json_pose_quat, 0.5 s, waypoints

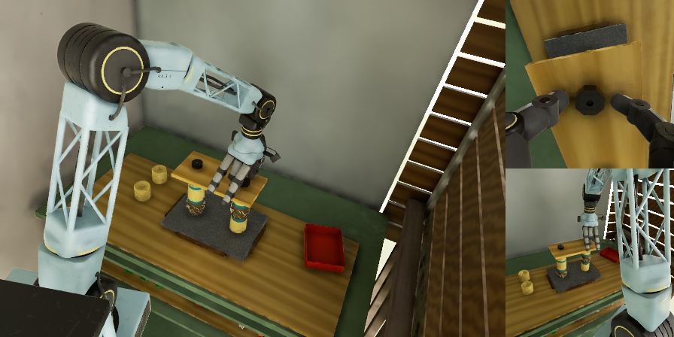R 569 -291 261, 0 1 -100, -86 50 0, 50, tips 0 -37 176, 30 125 157, 0 36 178, -30 125 157. Camera -345 -345 1062, 77 3 -64, 13 -98 12
{"arm": {"position": [0.569, -0.291, 0.261], "rotation": [0.004, -0.498, 0.867, 0.004], "gripper": 0.050, "thumb": [0.000, -0.037, 0.176], "index": [0.030, 0.125, 0.157], "middle": [0.000, 0.036, 0.178], "ring": [-0.030, 0.125, 0.157]}}

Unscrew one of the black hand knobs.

{"arm": {"rotation": [0.003, -0.493, 0.870, 0.004], "gripper": 0.028, "thumb": [0.000, -0.025, 0.176], "index": [0.030, 0.123, 0.158], "middle": [0.000, 0.024, 0.178]}}
